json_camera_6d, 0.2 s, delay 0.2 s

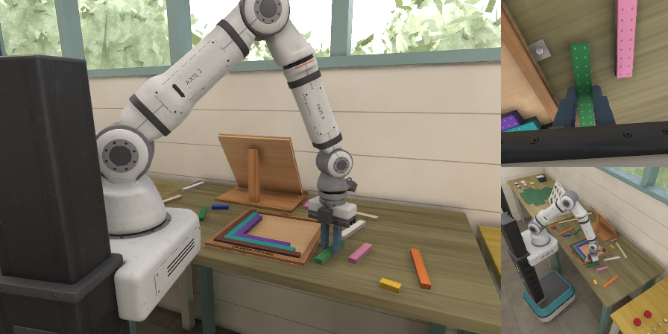R 206 204 856, 2 97 24, 75 14 -65, 19. Base. Camera 440, -2 -97 -24
{"arm": {"position": [0.206, 0.204, 0.856], "rotation": [0.662, -0.190, 0.725, 0.749, 0.141, -0.647], "gripper": 0.019}, "base": [0.000, 0.000, 0.000]}

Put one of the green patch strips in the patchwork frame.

{"arm": {"position": [0.169, 0.168, 0.882], "rotation": [0.609, -0.200, 0.768, 0.793, 0.127, -0.596], "gripper": 0.001}, "base": [0.000, 0.000, 0.000]}
